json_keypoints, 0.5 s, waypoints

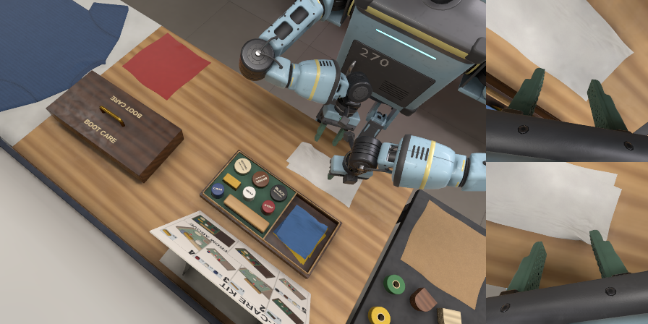R 318 -39 80, 40 3 -91, 41 -90 15, 55. L 420 62 89, -11 -1 -99, -44 90 4, 54. Base. Camera 922 -34 969, -37 -19 -91, -56 82 6
{"right": {"points": [270.0, -42.6, 189.4, 303.2, -5.7, 73.9, 333.8, -72.9, 85.4]}, "left": {"points": [432.8, 62.9, 208.5, 403.4, 95.2, 90.8, 436.1, 29.0, 87.6]}, "base": [0.0, 0.0, 0.000]}

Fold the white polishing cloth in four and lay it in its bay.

{"right": {"points": [283.7, 12.3, 171.0, 335.4, 51.2, 63.2, 336.7, -23.5, 62.8]}, "left": {"points": [460.4, 15.6, 178.2, 435.3, 51.5, 60.5, 436.9, -22.4, 60.8]}, "base": [0.0, -0.1, 0.000]}
